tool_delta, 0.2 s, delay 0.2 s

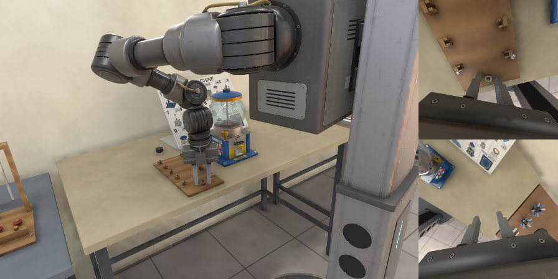R 301 115 1244, -7 98 20, 7 -19 98, 37. L -52 468 806, 0 100 0, 100 0 6, 30. Base. Camera 497, -2 37 93, 100 7 0

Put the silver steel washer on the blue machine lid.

R500500500 L500500500500500500483 B500500500
